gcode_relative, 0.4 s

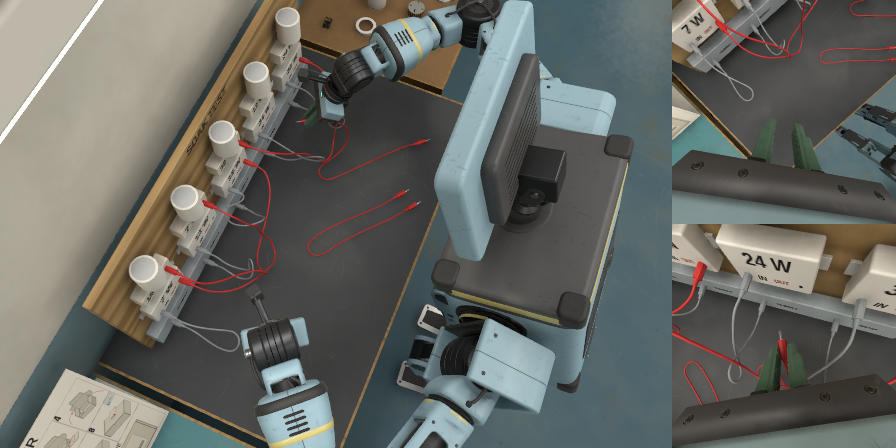R 569 -211 156, 43 23 -87, 48 -88 1, 11. L 401 317 297, 18 -24 -95, -81 -58 -1, 24. Base. Camera 219 489 1446, 13 -34 -93, -92 -39 1

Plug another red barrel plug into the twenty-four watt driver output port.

T1 G91 G1 X41.4 Y6.2 Z3.4 A0.2 B-0.6 C-23.2 S0.0
